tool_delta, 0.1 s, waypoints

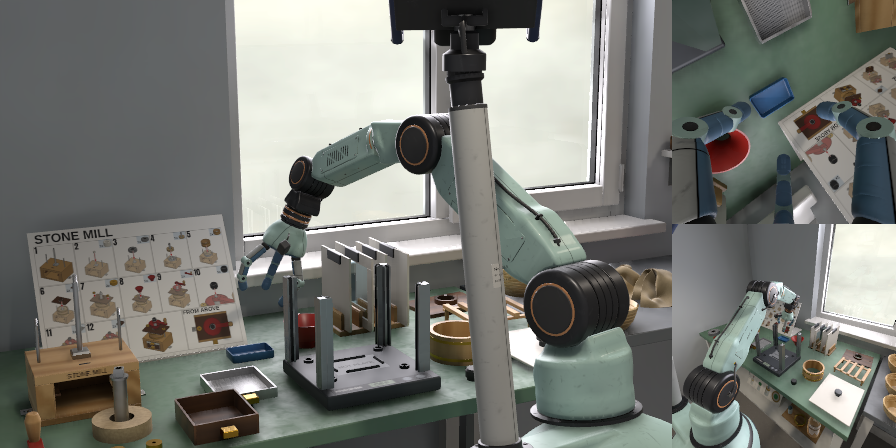R -156 516 1863, -41 91 -2, -79 -34 51, 81, tips 0 -49 146, 42 24 146, -42 24 146. Base. Camera 665, 0 20 98, 100 2 0

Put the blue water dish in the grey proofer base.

R489509553504516514501t500500500i500500500m500500500 B500499500
